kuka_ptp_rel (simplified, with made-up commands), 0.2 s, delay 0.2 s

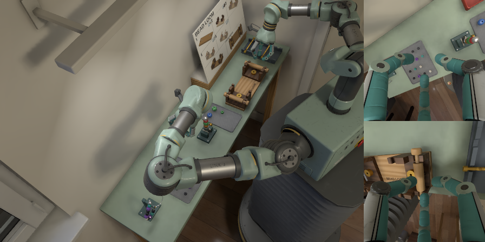R joints 88 46 -99 77 -96 86 -71, 559 -260 101, -4 33 -94, -29 -91 -30, 30, tips 0 -23 146, 19 12 146, -20 12 146. L joints 131 66 -118 137 -125 101 -33, 405 324 261, 35 11 -93, 34 -94 2, 42, tips 0 29 147, 25 -14 147, -25 -14 146. Torso joints 386. Base. Camera -197 658 1309, 49 -27 -83, -62 -78 -11

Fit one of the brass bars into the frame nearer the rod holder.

R: PTP_REL {A1 -0.11, A2 1.27, A3 0.61, A4 2.19, A5 -4.06, A6 -1.03, A7 24.00}
R: GRIP(19.6)
R: SET_thumb({thumb_x 0.0, thumb_y 0.8, thumb_z 0.7})
R: SET_index({index_x 1.2, index_y -0.2, index_z 0.7})
R: SET_middle({middle_x -1.1, middle_y -0.1, middle_z 0.7})
L: PTP_REL {A1 -0.10, A2 0.00, A3 -0.03, A4 0.01, A5 -0.08, A6 -0.07, A7 0.07}
